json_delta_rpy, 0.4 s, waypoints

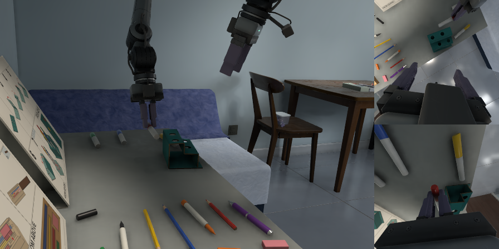R 84 -254 78, 2 36 -93, -98 18 5, 15. L -36 -23 278, 21 -23 -95, -75 -66 0, 94. Base. Camera 483 683 362, -48 -84 -26, -88 48 6

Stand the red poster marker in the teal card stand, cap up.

{"right": {"position": {"x": -4.2, "y": 29.4, "z": 70.2}, "rotation": {"roll": -7.0, "pitch": 22.5, "yaw": -25.0}, "grip": 0.00}, "left": {"position": {"x": 0.3, "y": 0.3, "z": 0.1}}, "base": {"forward": 0.0, "left": -0.1, "turn_left": 0.0}}
